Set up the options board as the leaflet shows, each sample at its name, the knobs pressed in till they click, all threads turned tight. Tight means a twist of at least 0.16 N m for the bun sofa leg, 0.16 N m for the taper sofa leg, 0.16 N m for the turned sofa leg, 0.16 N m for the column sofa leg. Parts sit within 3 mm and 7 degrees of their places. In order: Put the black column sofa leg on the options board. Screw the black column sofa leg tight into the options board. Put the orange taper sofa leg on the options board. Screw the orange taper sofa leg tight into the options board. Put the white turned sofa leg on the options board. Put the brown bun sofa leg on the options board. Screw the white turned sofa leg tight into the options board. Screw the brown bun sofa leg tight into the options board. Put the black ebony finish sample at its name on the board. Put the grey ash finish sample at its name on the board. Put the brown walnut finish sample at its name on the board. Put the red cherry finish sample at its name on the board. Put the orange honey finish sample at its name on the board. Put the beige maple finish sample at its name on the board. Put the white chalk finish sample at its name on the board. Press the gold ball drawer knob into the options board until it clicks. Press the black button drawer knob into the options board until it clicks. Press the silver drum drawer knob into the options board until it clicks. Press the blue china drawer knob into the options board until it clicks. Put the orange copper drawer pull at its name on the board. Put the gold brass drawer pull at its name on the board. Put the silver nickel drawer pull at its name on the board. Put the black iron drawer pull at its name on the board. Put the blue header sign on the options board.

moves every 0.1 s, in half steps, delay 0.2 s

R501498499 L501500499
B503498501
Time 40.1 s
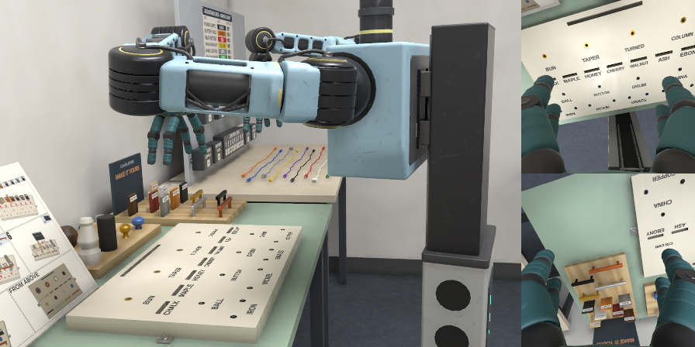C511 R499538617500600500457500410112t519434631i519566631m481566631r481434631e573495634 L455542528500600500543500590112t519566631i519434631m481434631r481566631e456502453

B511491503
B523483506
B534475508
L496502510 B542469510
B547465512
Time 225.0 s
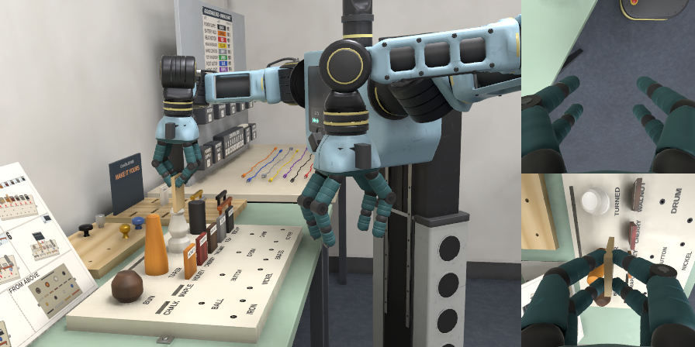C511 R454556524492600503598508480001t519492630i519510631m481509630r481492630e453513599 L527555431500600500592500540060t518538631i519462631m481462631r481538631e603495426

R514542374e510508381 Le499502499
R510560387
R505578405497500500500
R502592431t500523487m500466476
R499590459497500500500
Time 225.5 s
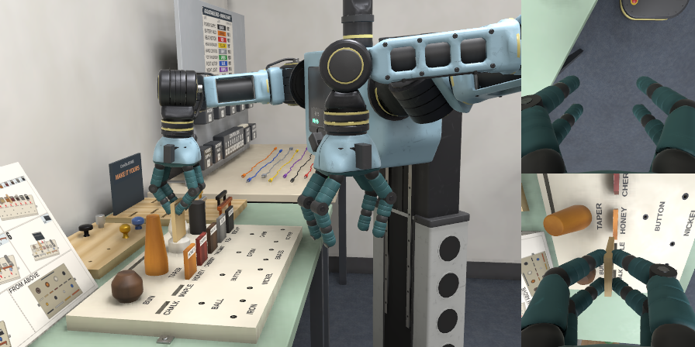C511 R458566498493600503598507480001t519492630i519510631m481509630r481492630e456516573 L527555431500600500592500540060t518538631i519462631m481462631r481538631e603495426

R497576480
R499554493
R500532500
R501516501
R500508503
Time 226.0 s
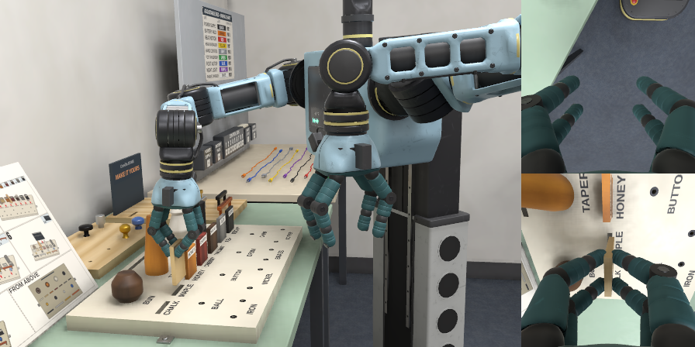C511 R457581492493600502598507480001t519492630i519510631m481509630r481492630e458522567 L527555431500600500592500540060t518538631i519462631m481462631r481538631e603495426

hold
hold
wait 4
R499498504
hold
hold
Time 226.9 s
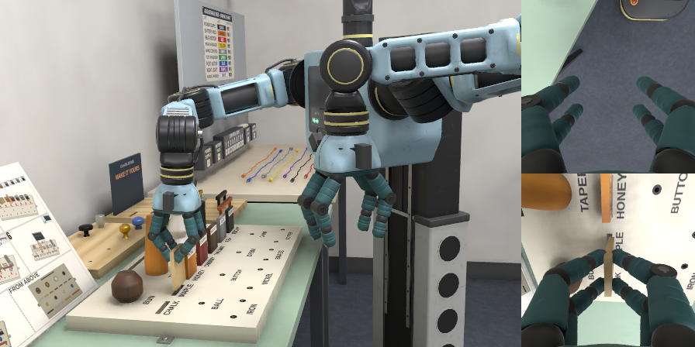C511 R457582492493600502598507480001t519492630i519510631m481509630r481492630e458523568 L527555431500600500592500540060t518538631i519462631m481462631r481538631e603495426

hold
R500502503
R499506504499498501500
R499510504
R500510506
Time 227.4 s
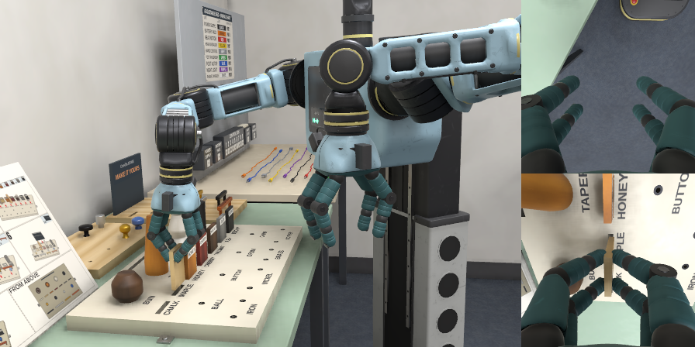C511 R457583492493600502598507480001t519492630i519510631m481509630r481492630e458523568 L527555431500600500592500540060t518538631i519462631m481462631r481538631e603495426

R501512504
R501514504
R500514503
R500514503
R501514501
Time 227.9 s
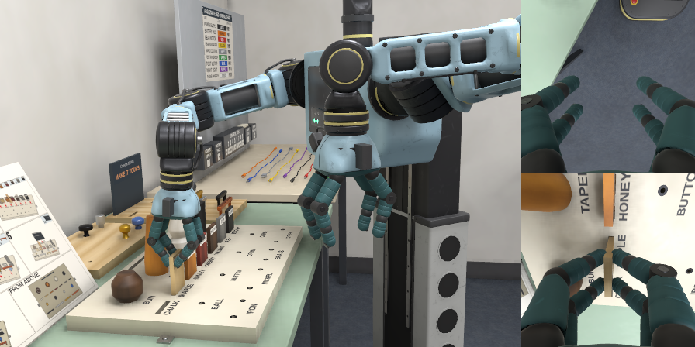C511 R457586493493600501598507481001t519492630i519510631m481509630r481492630e458524568 L527555431500600500592500540060t518538631i519462631m481462631r481538631e603495426

R501514501
R501510501
R501508501
Rt500522487m500466475
hold
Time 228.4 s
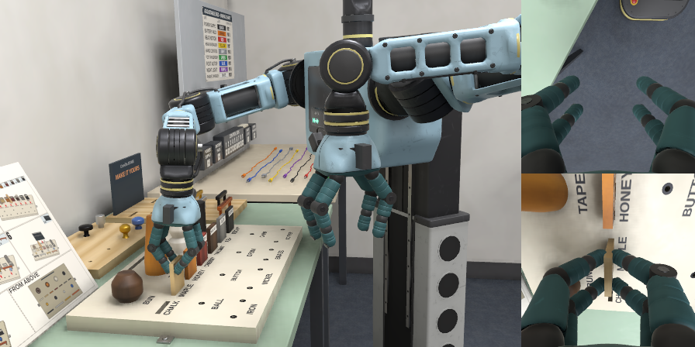C511 R457589492492600501598508481001t519492630i519510631m481509630r481492630e459525568 L527555431500600500592500540060t518538631i519462631m481462631r481538631e603495426

R501500504
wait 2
Rt500517491i500472483m500473483r500527483
Rt500506498i500490496m500490496r500510496
Rt500499500i500501500m500501500r500499500
Rt500497500i500503500m500503500r500497500
R500496503t500495500i500504500m500504500r500495500
R500488503
R501474501t500497500
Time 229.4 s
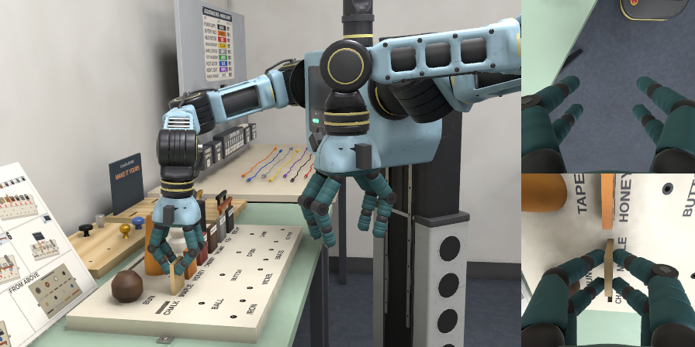C511 R457589492493600501598508481007t519489631i519513631m481512631r481489631e459526568 L527555431500600500592500540060t518538631i519462631m481462631r481538631e603495426

R501462504t500498500r500498500
R504454516t500498500i500501500m500501500r500498500
R505448534
R506448567i500501500m500501500
R504450593
